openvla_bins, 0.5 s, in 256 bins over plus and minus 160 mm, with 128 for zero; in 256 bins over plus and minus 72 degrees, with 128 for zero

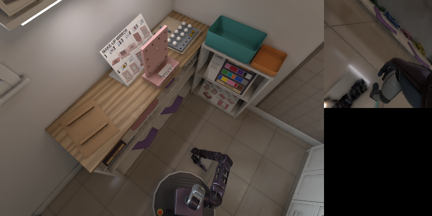R 328 471 1709, 11 48 87, -81 -47 36, 10, tips 14 23 90, 15 56 91, 5 36 63, -8 34 56, -18 33 51. Base. Camera 1817, -4 -43 -90

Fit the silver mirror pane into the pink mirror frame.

129 134 140 128 128 128 35 128 128 128 128 128 128 128 128 128 128 128 128 128 128 128 128 128 128
